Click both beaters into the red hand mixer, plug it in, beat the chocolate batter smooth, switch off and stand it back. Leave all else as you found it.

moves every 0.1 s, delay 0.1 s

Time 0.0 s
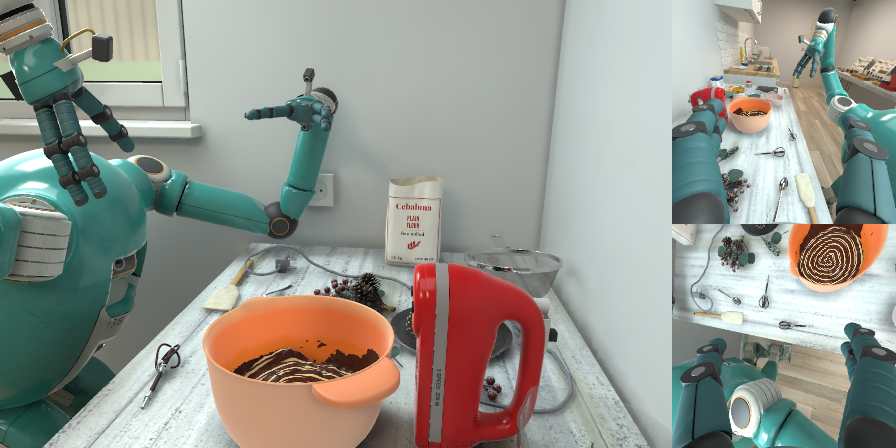C516 R431527409536590524507524403126t500425646i512574647m488574647e370528361 L478520505476506403403494524126t500575645i512426647m488426647e464586564

hold
R500498500 L500498500
R499494500e501495499 L499494500e498493508
R499488500e501490498 L499488500e496486513
R499483500e501484498 L499482500e495480513
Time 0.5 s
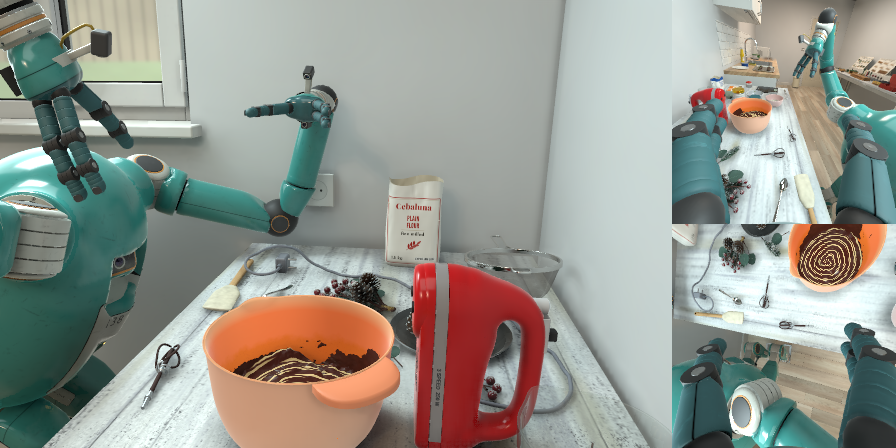C516 R431523409536590525507524403126t500425646i512574647m488574647e370526361 L477516505476506403403494524126t500575645i512426647m488426647e464583567

R499479500500500499500e503481498 L499478500e496476511
R500474500e506479499 L499474500500500499500e497472509
R500474500e507478499 L500475500e497472508
R500477500e504479499 L500477500e497474506
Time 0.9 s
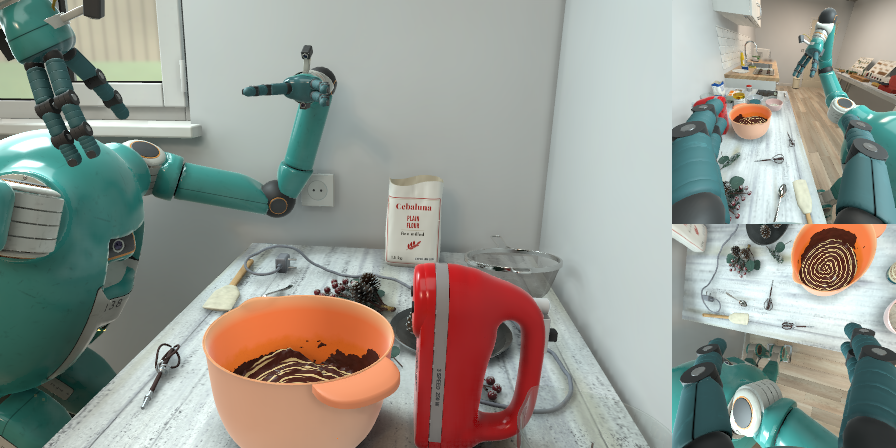C516 R431512409537590525507524403126t500425646i512574647m488574647e373517360 L477505504476507403403495524126t500575645i512426647m488426647e462571570

R500478501e502479499 L500477501e496475506
R499477503e500478499 L499477503e496475505
R498498503e499501500 L501501503 B500500500
hold
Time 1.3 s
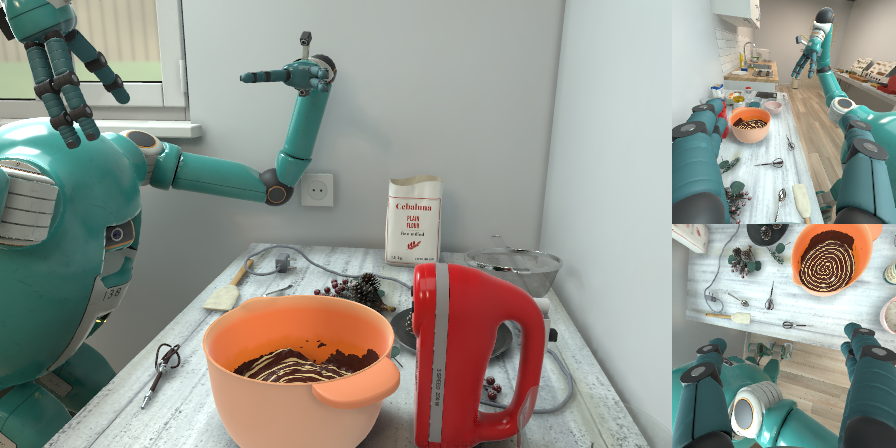C516 R430509408537590525507524403126t500425646i512574647m488574647e374513360 L477503504476507403403495524126t500575645i512426647m488426647e462567571

hold
L501500502500500500500
R501500502
L501500502
Le501501494
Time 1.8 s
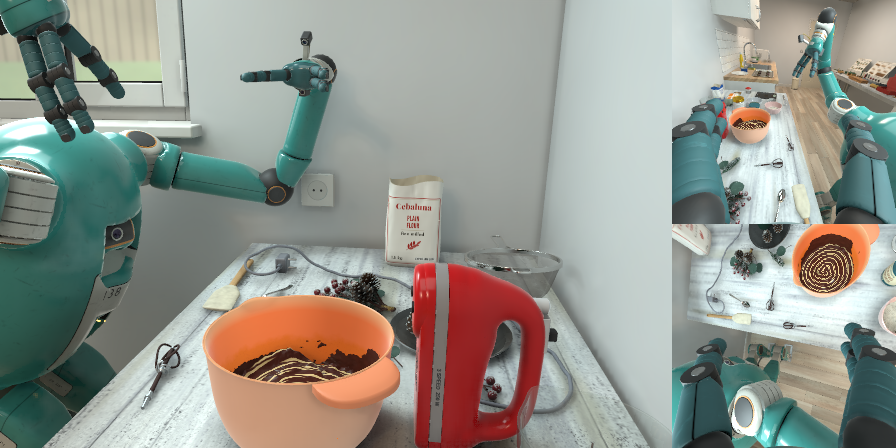C516 R430509408537590525507524403126t500425646i512574647m488574647e373513360 L477503504476507403403495524126t500575645i512426647m488426647e462567571

Le502502490
Le502503489
hold
hold
